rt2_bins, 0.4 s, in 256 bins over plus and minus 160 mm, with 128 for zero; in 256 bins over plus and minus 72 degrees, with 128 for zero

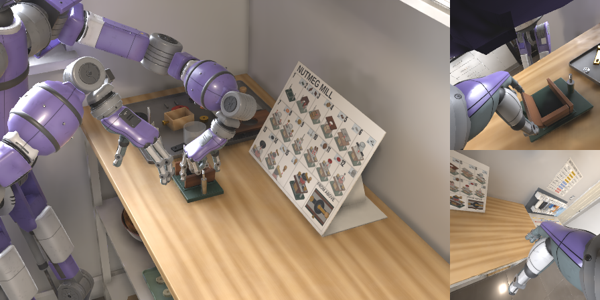R 457 -154 312, 0 0 -100, 100 0 0, 96, tips 15 -12 123, 21 106 124, 4 106 125, -13 107 122. L 427 204 65, -3 12 -99, 73 68 6, 54, tips 16 0 125, 15 -94 126, 6 -45 63, -10 -43 56. Base. Camera 1050 -1220 1120, -31 79 -54, 93 36 0

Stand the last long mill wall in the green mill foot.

0 128 128 128 128 128 128 0 128 128 128 128 128 128 128 128 128 128 128 128 127 127 127 124 124 129 150 128 128 128 128 128 128 128 128 128 128 128 128 128 128 128
